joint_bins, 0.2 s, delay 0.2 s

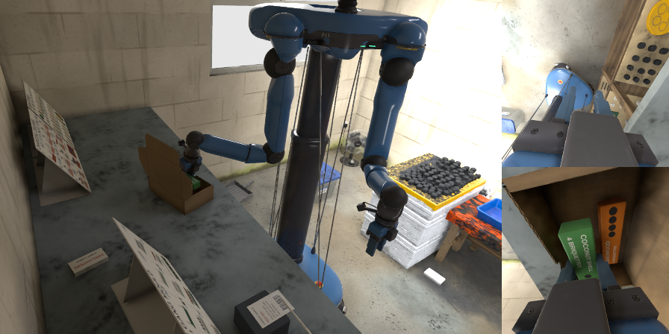R joints 88 -8 113 -13 -92 -136, 43 -565 918, -21 -22 -95, 72 -69 0, 40. L joints -12 8 101 0 -109 44, 467 132 936, 0 0 -100, 53 -85 -1, 36. Torso joints 785. Base. Camera 1266 -394 1739, -85 8 -52, 4 100 8

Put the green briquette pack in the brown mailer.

128 128 119 128 136 130 148 128 128 128 128 128 128 98 128 128 128 128
